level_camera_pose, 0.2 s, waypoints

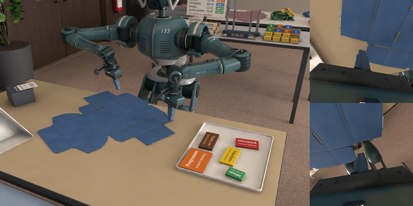R -210 672 1542, 20 97 12, -62 3 79, 0. L 67 672 1193, -4 100 1, -62 -4 78, 0. Base. Camera 709, 0 45 89, 100 1 0
R448668635520597512438503579000 L517668548496600501438496578000 B500500500

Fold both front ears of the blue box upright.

R448674635513598511437499578000 L517674549498600499438500579000
